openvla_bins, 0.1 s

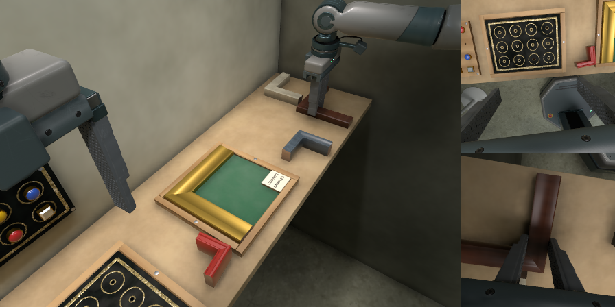R 250 -136 917, 5 74 67, -59 56 -58, 35. L -151 90 289, 5 74 67, 54 -59 61, 128. Base. Camera 553, -5 -74 -67

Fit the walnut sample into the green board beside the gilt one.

128 127 126 128 128 128 0 128 128 128 128 128 128 255 128 128 128
